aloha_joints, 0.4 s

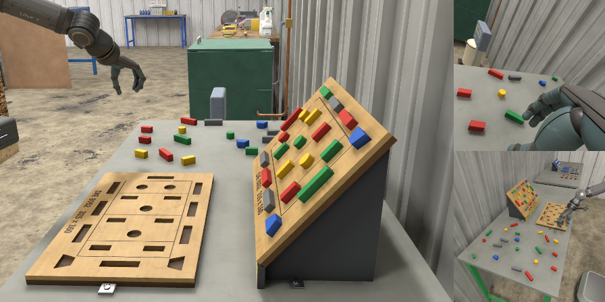R joints 27 36 49 91 15 38 -45, 527 200 194, -14 23 -96, 66 75 8, 34, tips 12 16 104, 17 63 105, 3 63 105. Torso joints 592. Base. Camera 1030 -879 433, -19 92 -34, 98 20 -1
[0.474, 0.628, 0.850, 1.592, 0.265, 0.656, -0.781, 0.42, 0.012, 0.016, 0.104, 0.017, 0.063, 0.105, 0.003, 0.063, 0.105, 0.592, 0.000, 0.000, 0.000]

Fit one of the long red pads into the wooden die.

[0.171, 0.916, 0.583, 1.241, 0.056, 0.575, -0.704, 0.44, 0.012, 0.015, 0.105, 0.017, 0.064, 0.105, 0.004, 0.064, 0.105, 0.592, 0.000, 0.000, 0.000]
